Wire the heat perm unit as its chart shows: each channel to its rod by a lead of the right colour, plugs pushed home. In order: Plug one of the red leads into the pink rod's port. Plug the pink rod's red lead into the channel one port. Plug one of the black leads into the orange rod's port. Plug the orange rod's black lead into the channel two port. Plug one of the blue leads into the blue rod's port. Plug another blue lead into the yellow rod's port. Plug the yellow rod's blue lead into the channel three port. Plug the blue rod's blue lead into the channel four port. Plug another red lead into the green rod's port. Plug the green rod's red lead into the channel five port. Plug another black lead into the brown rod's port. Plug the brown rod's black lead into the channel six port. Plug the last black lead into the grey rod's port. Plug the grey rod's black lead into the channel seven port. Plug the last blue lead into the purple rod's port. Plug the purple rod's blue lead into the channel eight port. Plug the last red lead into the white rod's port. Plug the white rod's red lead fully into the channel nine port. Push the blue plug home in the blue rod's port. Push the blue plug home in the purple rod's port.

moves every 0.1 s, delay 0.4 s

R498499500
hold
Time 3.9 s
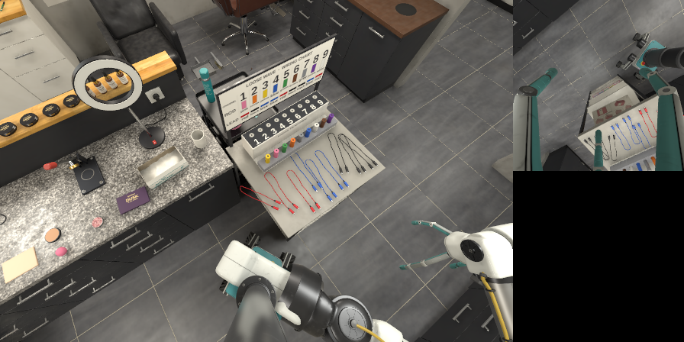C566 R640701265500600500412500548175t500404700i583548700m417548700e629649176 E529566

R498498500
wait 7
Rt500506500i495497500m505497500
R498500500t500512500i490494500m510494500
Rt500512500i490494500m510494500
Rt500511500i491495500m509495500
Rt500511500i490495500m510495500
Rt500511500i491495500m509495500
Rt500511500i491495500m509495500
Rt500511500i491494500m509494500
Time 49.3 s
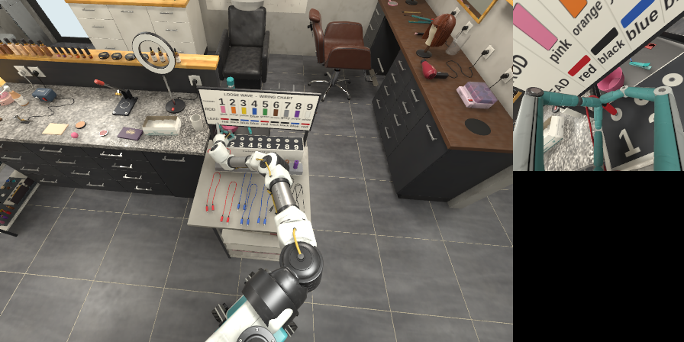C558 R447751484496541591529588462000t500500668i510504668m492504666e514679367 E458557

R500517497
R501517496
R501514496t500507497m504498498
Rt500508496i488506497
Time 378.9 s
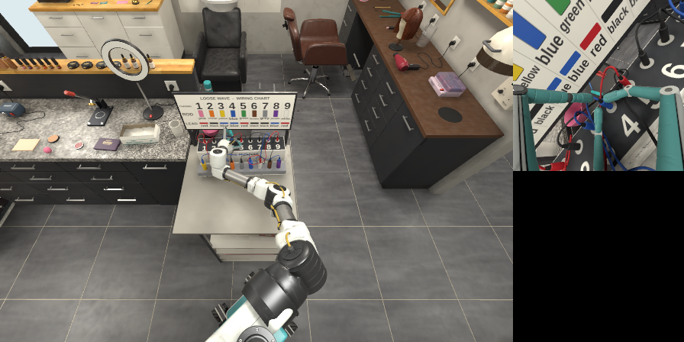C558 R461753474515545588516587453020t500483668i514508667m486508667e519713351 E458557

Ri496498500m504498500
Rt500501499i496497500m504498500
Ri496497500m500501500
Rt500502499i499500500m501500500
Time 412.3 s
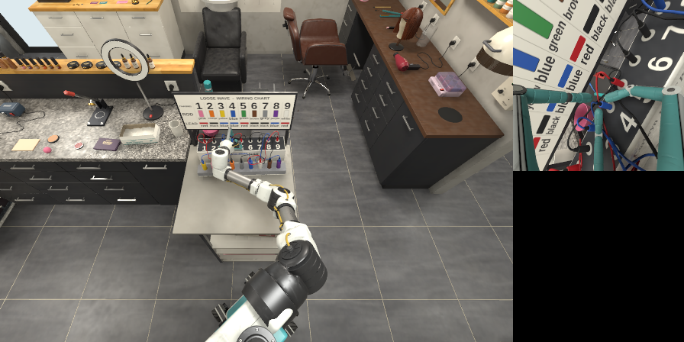C558 R464751470515545588496589455024t500482668i516510667m484510667e523715349 E458557

hold
R500490496t500497500i502501500m498501500
R501480493i503501500m497501500
R502469488500499499500
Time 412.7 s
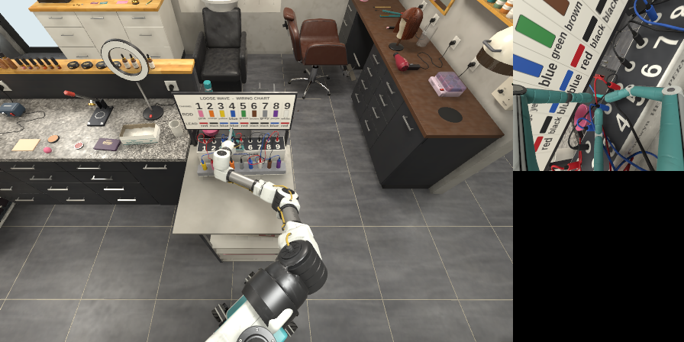C558 R466749468515545588496589455024t500482668i516510667m484510667e528716349 E458557

R502464481499498498500t500498500i502501500m498501500
R503465470498495494500t500493500i506504500m494504500
R504470459498493490500t500490503i508505503m492505503
R506477449497490486500
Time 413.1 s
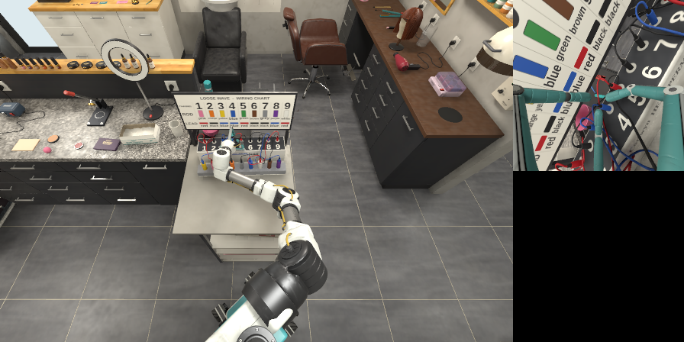C558 R467745467515545588496589455029t500479668i518510667m482510667e528716349 E458557

R507482444496488484500
R506487442496487483500t500499500
R506491442496487483500
R505497443496487482500
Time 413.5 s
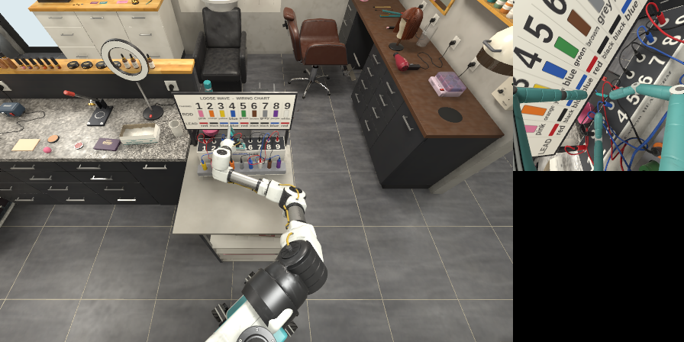C558 R468735456513546588505588453046t500470670i525515669m475515669e535714349 E458557

R504501445496487482500
R504506447497486482500
R503509448497486483500
R503513450497486483500
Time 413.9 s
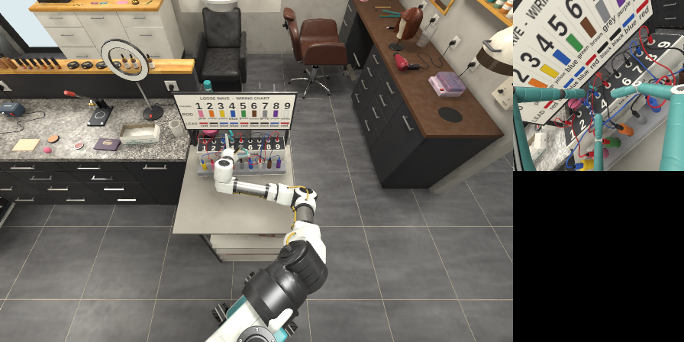C558 R469731437508548587529583452050t500468670i527516670m473516670e547713348 E458557

R503516453497486483500
R502522456497486483500
R502527460498486483500
R501530463498486484500
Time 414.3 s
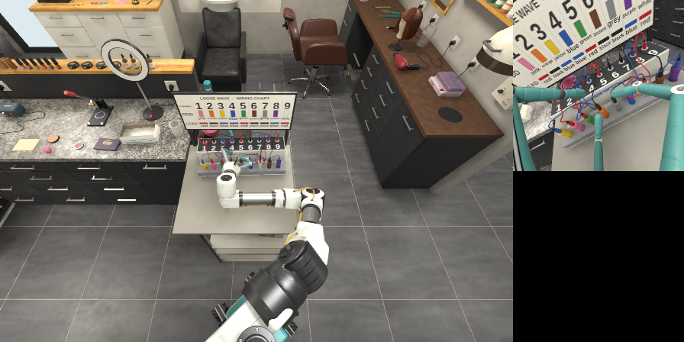C558 R470733420504550587553572456050t500468670i527516670m473516670e555712347 E458557

R500529468499487485500
R500521478499491490500
hold
hold
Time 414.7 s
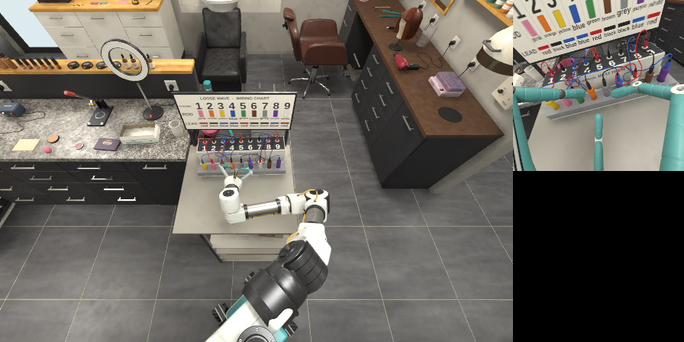C557 R471741405500552586573558465050t500468670i527516670m473516670e560711345 E458557

hold
hold
R507499507501503507500t500503497i498499497m502499497
R514500515502506514500t500509497i493496497m507496497
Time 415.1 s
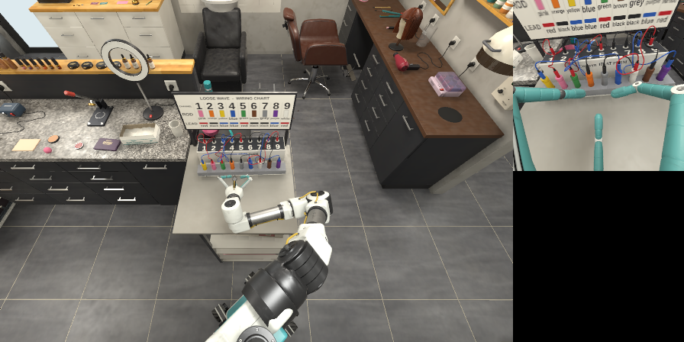C557 R471748399497553585583549473050t500468670i527516670m473516670e562712343 E458557

R521501522504508519500t500511498i491494498m509494498
R522501523504508521500t500511500i490494500m509494500
R522502524504508522500t500502499i498499499m502499499
R522501524504509522500t500506497i493496496m508496496
R522502523504509522500t500504500i497498500m504498500
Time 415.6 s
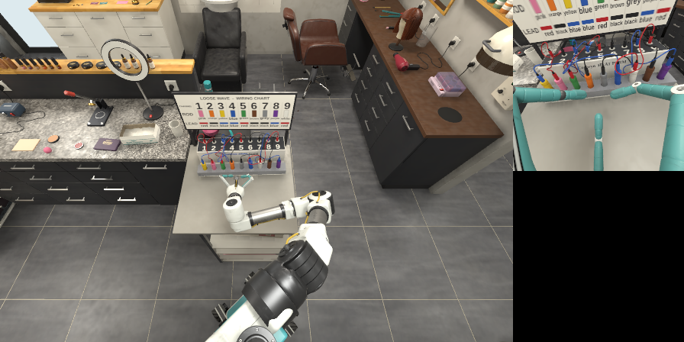C557 R473749401496552585579554470043t500473668i524514668m476514668e565711343 E458557

R522502523504509521500t500504499i495497499m505497499
R521502525504508521500t500499502i501500502m499500502
R520502527504508521500t500503499i497498499m503498499
R516503530504508521500t500507497i492496496m508495496
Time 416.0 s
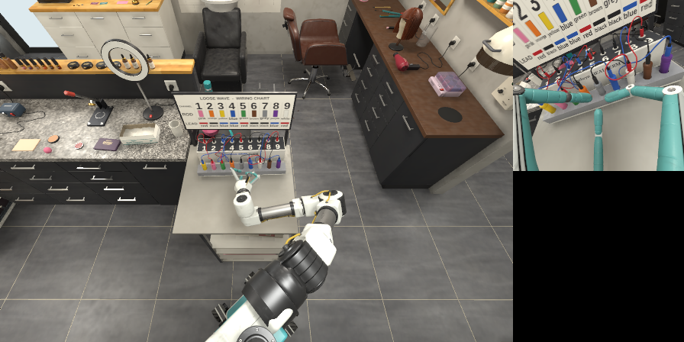C557 R480749410492547588559574466023t500482666i515509666m485509666e574706341 E458557

R511505532504508520500t500500501i501501501m499501501
R505507531503507516500
R500506527503505512500i505503503
R498504517
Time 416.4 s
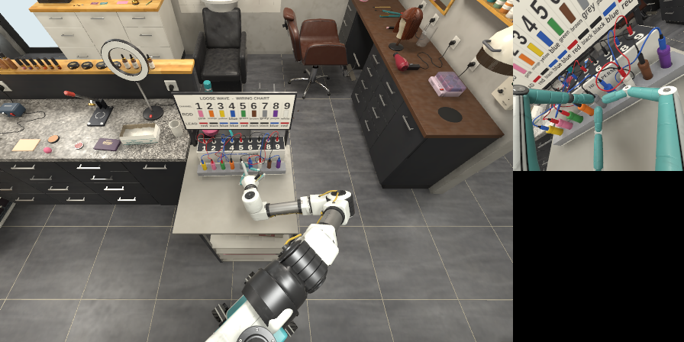C557 R487750419491540591535587465015t500486667i512507666m488506667e580702339 E458557

R499501507501501503500
hold
R500498498
hold
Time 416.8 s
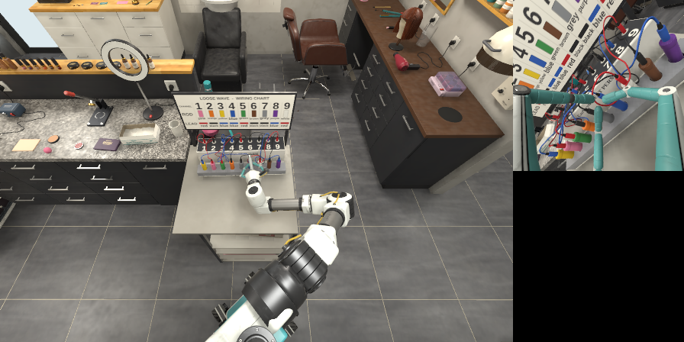C558 R489752430491535593513593466016t500486668i512507667m488507667e579704337 E458557

hold
hold
hold
R499498499
hold
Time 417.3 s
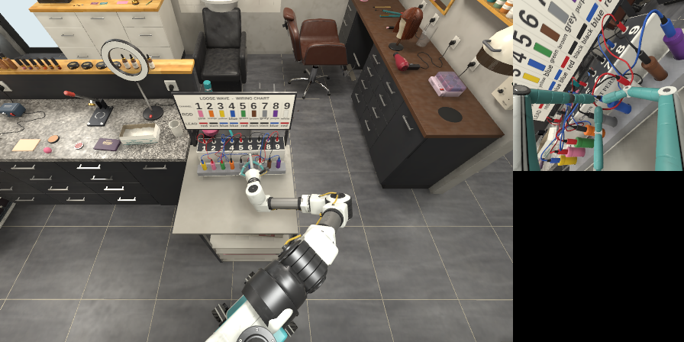C558 R489753432491534593510594467016t500486668i512507667m488507667e579705337 E458557

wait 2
R498502503
R496504508
R495506512
R496505513
R497504512
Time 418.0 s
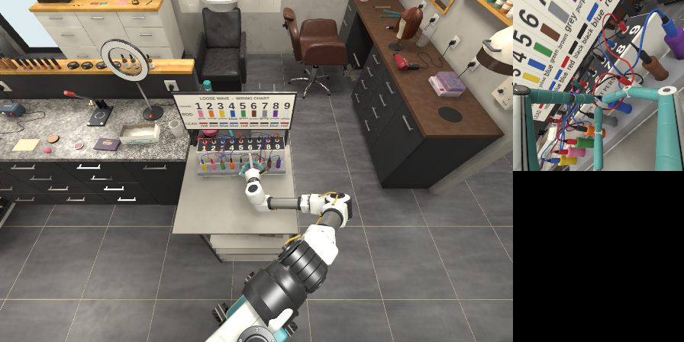C558 R489753432491534593510594467016t500486668i512507667m488507667e579705337 E458557

R497503511
R498501510
R498500508
R499499505
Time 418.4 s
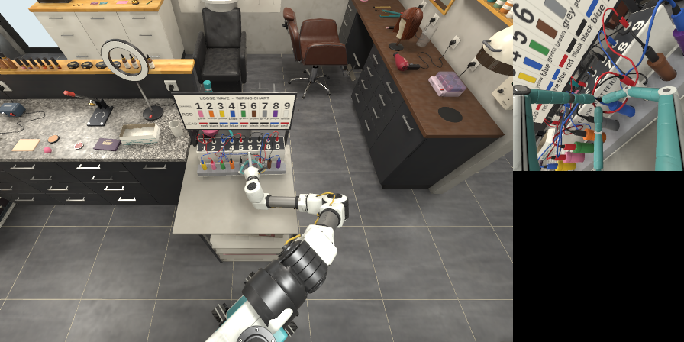C558 R488755437491534594510594467016t500486668i512507667m488507667e576707338 E458557

R499499502
hold
Rt500502500i498499500m502499500
Rt500505500i496498500m504497500
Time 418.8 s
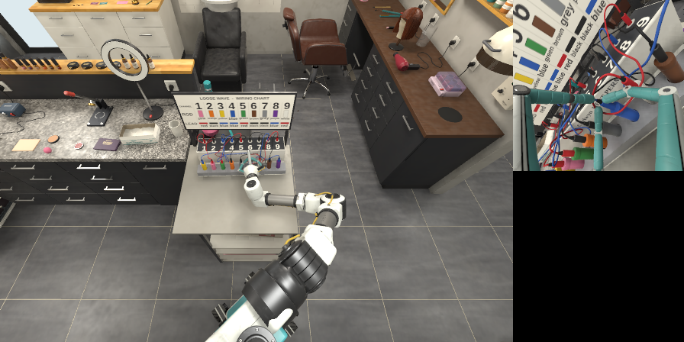C558 R487756440491534594510594467016t500486667i512507667m488507667e574708339 E458557

hold
Rt500503498i497498498m503498498
Rt500509494i491494494m510495494
Rt500513492i486492491m514492491
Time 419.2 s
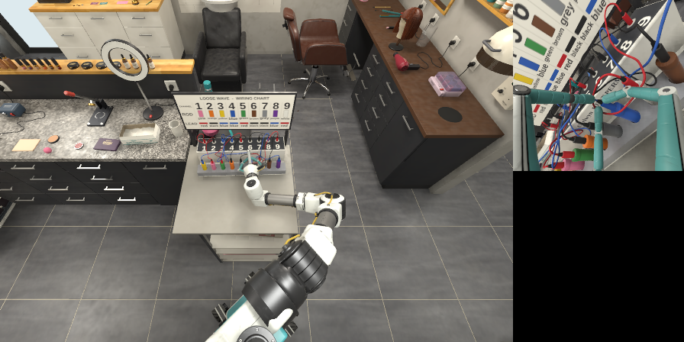C557 R487756441491534594510594467014t500487667i511507667m488507667e574708339 E458557

hold
Rt500507497i491496496m509495496
Rt500504499i494497498m506497498
Rt500502500i496498499m504498499
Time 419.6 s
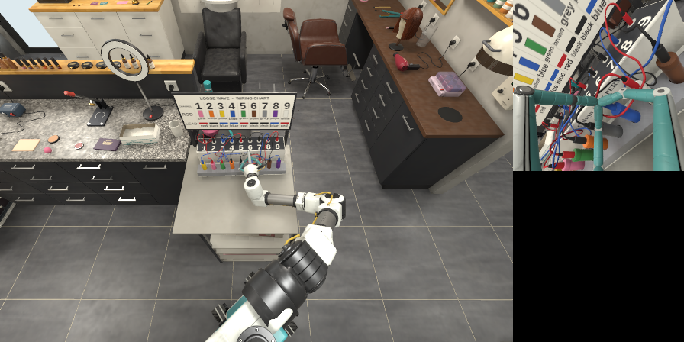C557 R487756441491534593510594467000t500494664i505502664m495503664e574708339 E458557

Rt500502501i497499500m502499500
Rt500501501i499500501m501500500
Rm501500500
Rt500501500m501500500
Ri499500500m501500500
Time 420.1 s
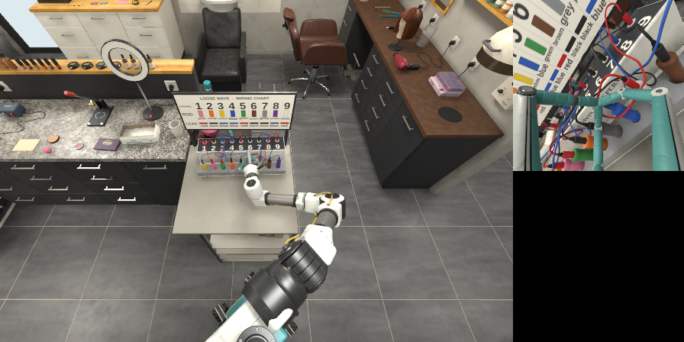C557 R487756441491534593510594467000t500494665i505502665m495502666e574708339 E458557

Rt500499500i501501500m499501500
Rt500495501i505503501m496503500
Rt500493501i507504501m493504500
Rt500493502m494503501
Rt500495501
Rm498501501
hold
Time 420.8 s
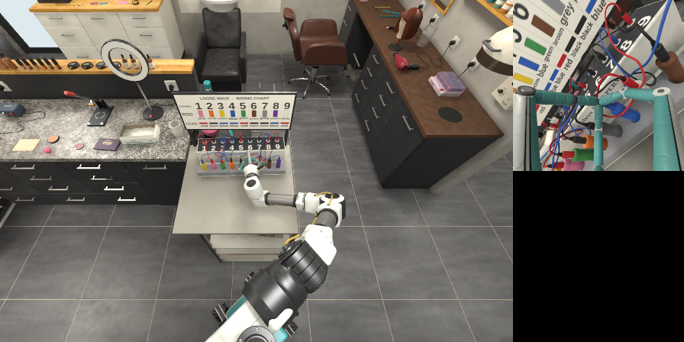C557 R487756441491534593510594467006t500491666i508505667m492505667e574708339 E458557

R500498499
R500498500
R500498501
R500498502
R501498502
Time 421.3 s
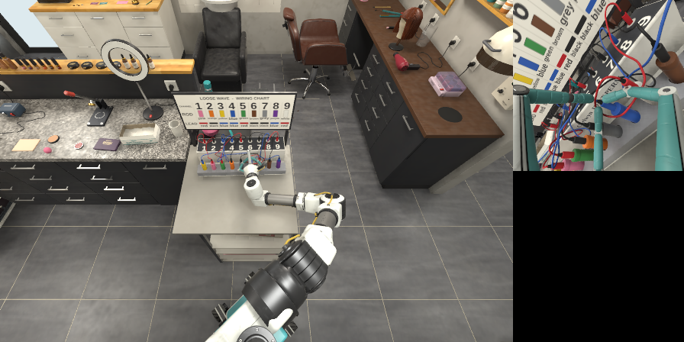C558 R487756441491534593510594467017t500485668i512507668m487507667e574708339 E458557

Rt500500501
Rm501500500
hold
hold
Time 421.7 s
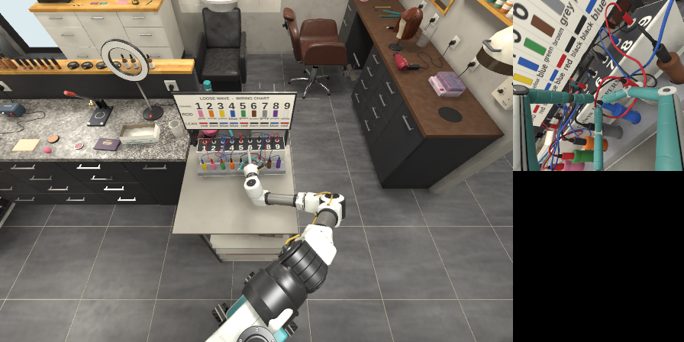C558 R487756442491534593510594467017t500485667i512507667m487507667e574708339 E458557

R500498500
R500497501m500499500
Rt500499500
R500497501
Ri501499500
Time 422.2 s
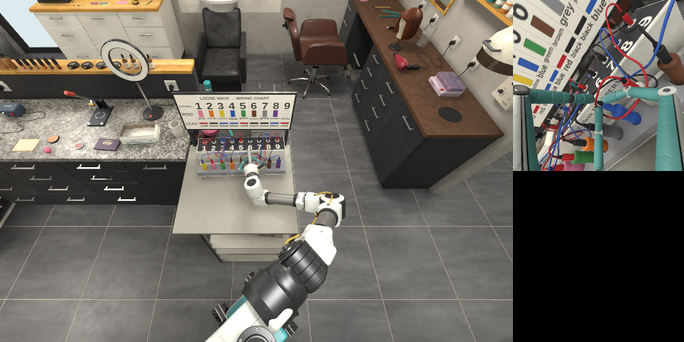C557 R487756442491534593510594467016t500486668i512508667m488507667e574708339 E458557

Rt500505500i496497500m504498500
R500498500t500505500
Rt500505500i496498500m504498500
Rt500504498i497498498m504497498
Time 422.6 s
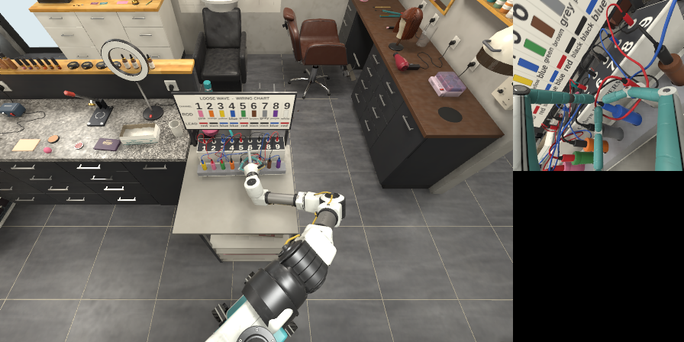C557 R487756442491534593510594467016t500486667i512508667m488507667e574708339 E458557

Rt500509494i491495494m510494494
Rt500513491i486492491m515492490
Rt500512493i488493492m513493492
Rt500510495i489494494m512494494
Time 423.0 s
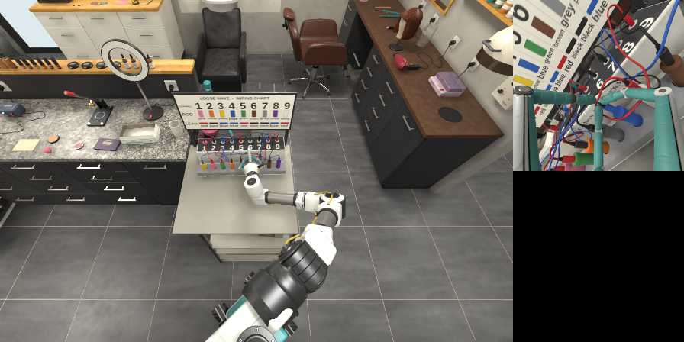C557 R487755443491534594510594467008t500489668i508505667m491505668e574708339 E458557

Rt500509495i490495494m511494494
Rt500508496i491495495m510495495
Rt500507496m509495495
Ri492496496m509495496
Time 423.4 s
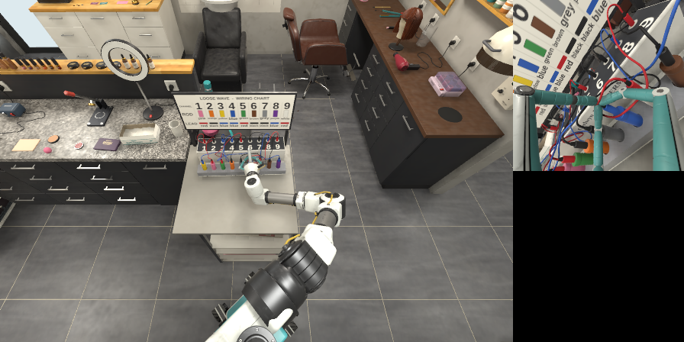C558 R487755443491534593510594467003t500492666i506503665m493504666e574708339 E458557

Rt500507497m508496496
Ri493496496
Rt500506497
Ri493497497
R500499498i494497497m507497497
R500499496t500505497
R501499495
R501500494m506497497
R501502495
R501504497
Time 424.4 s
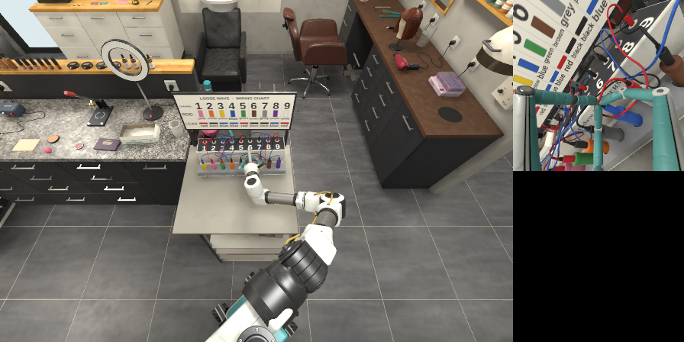C557 R487755443491534593510594467003t500492666i506503666m493504666e574708339 E458557

R500507498m507497497
R500510499t500506497
R500513499
R500515500i493498496m508498496
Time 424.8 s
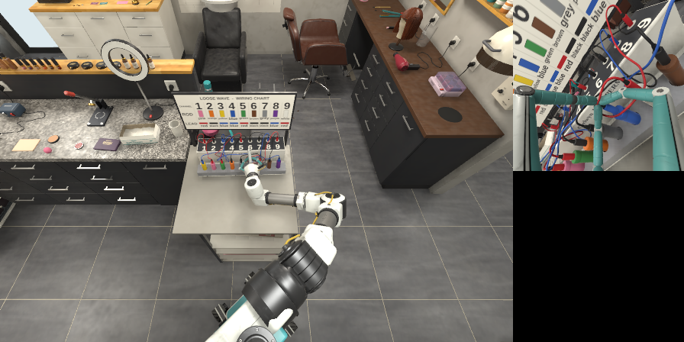C557 R488755442491534594510594467003t500491666i506503666m493503666e574708339 E458557

R500515499t500508496
R500514499t500509496i492499496m509498496
Rt500511495m509499495
Rt500512495i490499495m510498495
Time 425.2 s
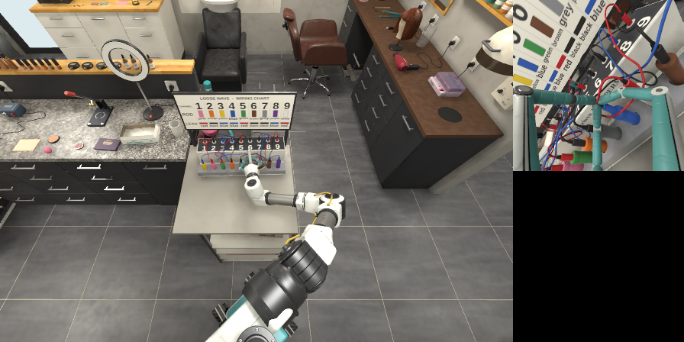C557 R488757443491534594510594467004t500489667i507501666m493501666e574709340 E458557

hold
hold
Ri491499495m510499495
hold
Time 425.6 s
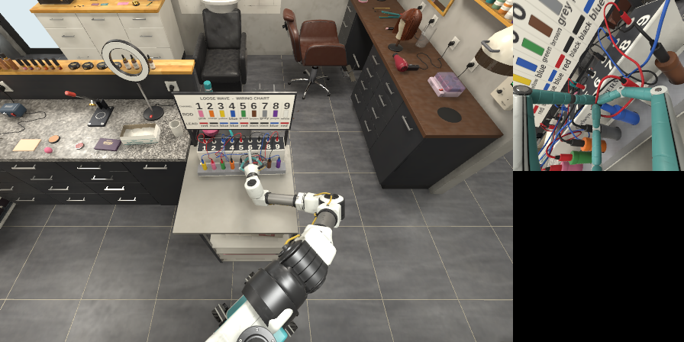C557 R488757444491534594510594467004t500488667i507499666m493500666e573709341 E458557

R500512497t500511495
R500512496
R501513495
R501513494
R501514493
R500515494t500512495
R500515495
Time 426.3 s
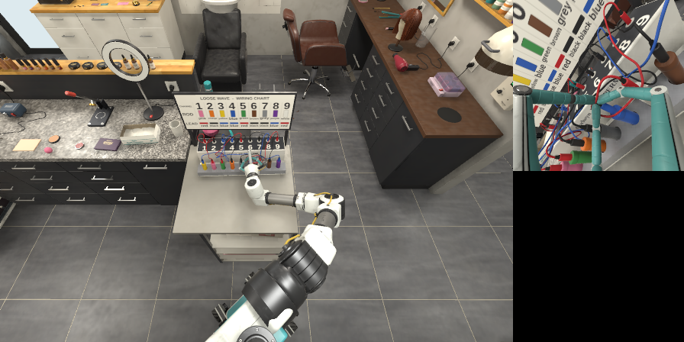C557 R488757444491534594510594467004t500488667i506499666m493500666e574709341 E458557

R500516496
hold
hold
hold
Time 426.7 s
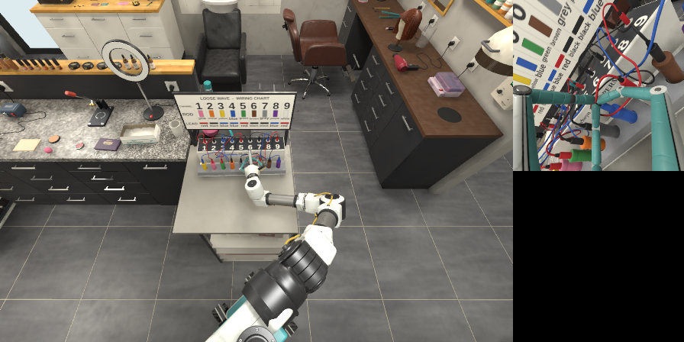C557 R488757443491534594510594467005t500488667i506499666m493499666e574709340 E458557

hold
hold
Ri490500495
hold
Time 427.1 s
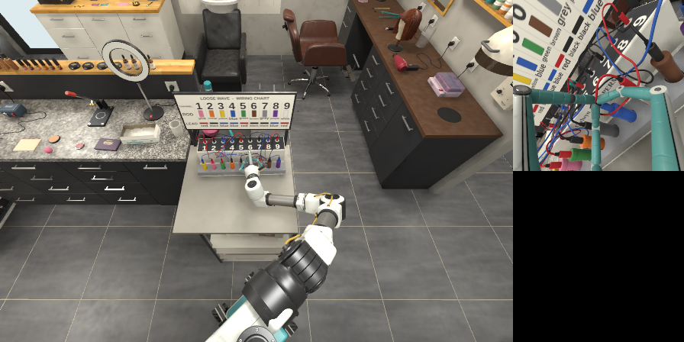C557 R488758443490534594510594467005t500488667i507498666m493498666e574709340 E458557

R500516498
R500517497
hold
R500517496
Rt500513494
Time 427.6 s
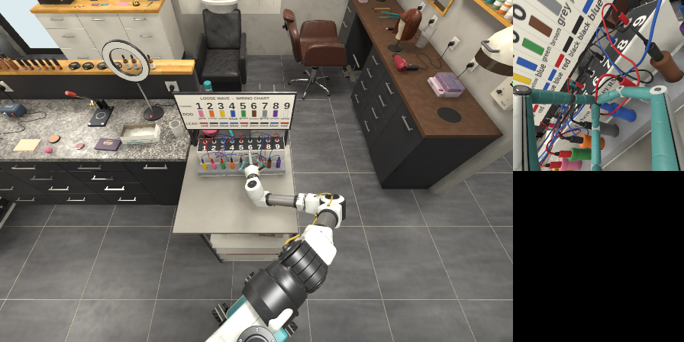C557 R488758443490534594510594467005t500488667i507499666m493498666e574709341 E458557

Ri490500495m511500495
hold
Rt500514494
hold
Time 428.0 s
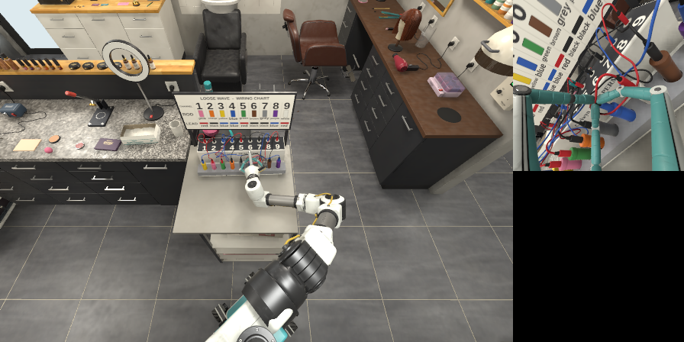C557 R488758442490534594510594467005t500487667i507498666m493498665e574709341 E458557

R500514498t500513494m510501495
R500509498t500512495i491501496m509501496
R500504498t500510496i493501497m507501497
R500500498t500502498i502506499m498506499
R500497498t500491500i512512501m488511501
R500496498t500486501i515514502m485513502
R500495498t500487501i514510502m486512502
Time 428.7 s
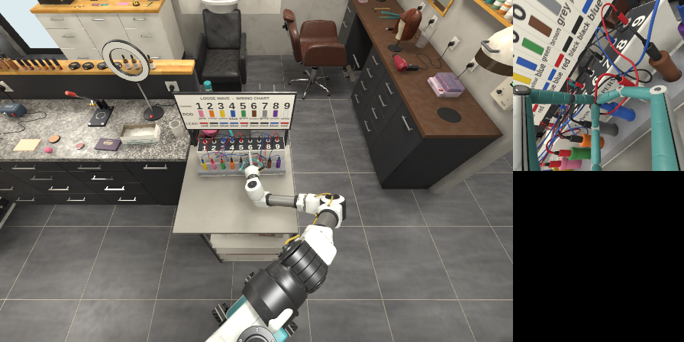C557 R488758442490534594510594467005t500487667i507498666m493498665e575709340 E458557

R499493498t500494501i506504501m494506501
Rt500499500
R499494497m501500500
R500495497t500501500
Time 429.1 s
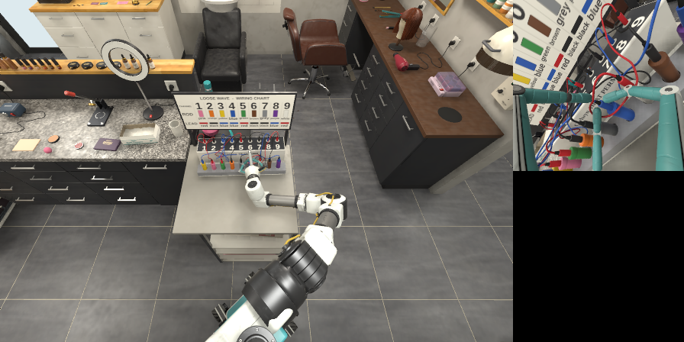C557 R489757440491535593510593466027t500479667i517510667m483508666e575708338 E458557

R500494497m500499500
R500494496
R500494494
R500494491
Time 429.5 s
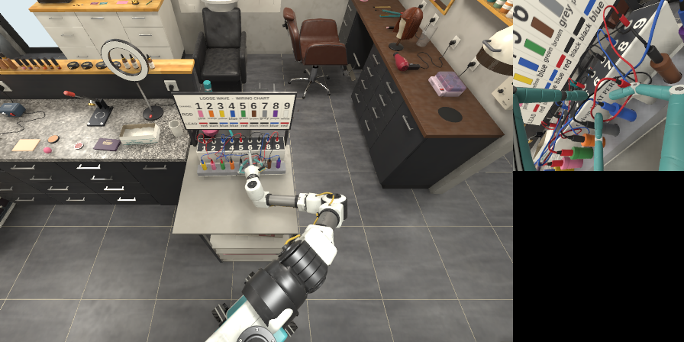C558 R488756439490534593510594467041t500473667i523514668m477514667e575708338 E458557

R501494488
R501494487
R502494485
R502494484
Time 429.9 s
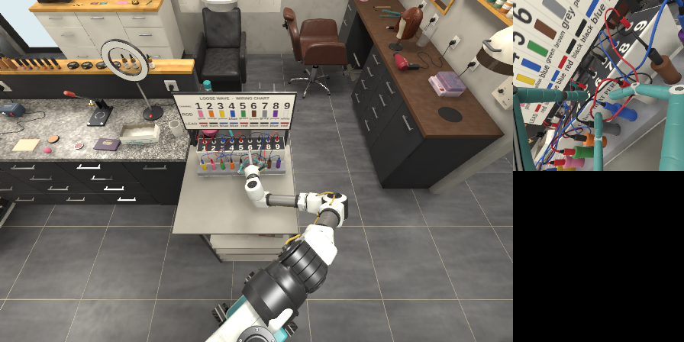C558 R488754438491534593510594467040t500474668i523514668m477513667e576707338 E458557

R501494480
R501495481
hold
hold
